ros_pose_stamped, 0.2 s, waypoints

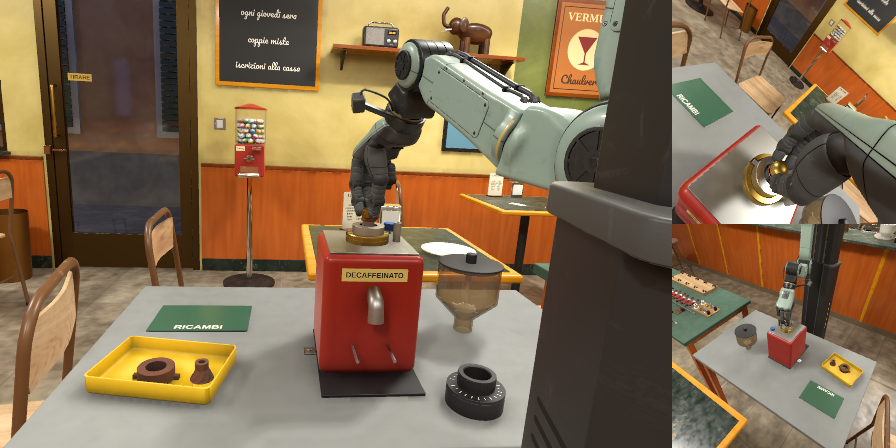R 470 247 282, -1 0 -100, 90 43 0, 15, tips 19 38 148, 31 72 150, 8 73 149, -13 49 69. Camera -325 216 418, 97 11 -21, 12 -99 5
pose: {position: {x: 0.4705, y: 0.2473, z: 0.2820}, orientation: {x: -0.533, y: -0.846, z: 0.001, w: 0.003}}
gripper: {position: 0.0154}
thumb: {thumb_x: 0.0192, thumb_y: 0.0378, thumb_z: 0.1485}
index: {index_x: 0.0310, index_y: 0.0719, index_z: 0.1503}
middle: {middle_x: 0.0081, middle_y: 0.0726, middle_z: 0.1494}
ring: {ring_x: -0.0131, ring_y: 0.0494, ring_z: 0.0689}

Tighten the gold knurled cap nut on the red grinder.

pose: {position: {x: 0.4707, y: 0.2469, z: 0.2820}, orientation: {x: -0.642, y: -0.766, z: -0.001, w: -0.002}}
gripper: {position: 0.0009}
thumb: {thumb_x: 0.0206, thumb_y: 0.0514, thumb_z: 0.1447}
index: {index_x: 0.0292, index_y: 0.0631, index_z: 0.1475}
middle: {middle_x: 0.0080, middle_y: 0.0667, middle_z: 0.1467}
ring: {ring_x: -0.0141, ring_y: 0.0504, ring_z: 0.0674}
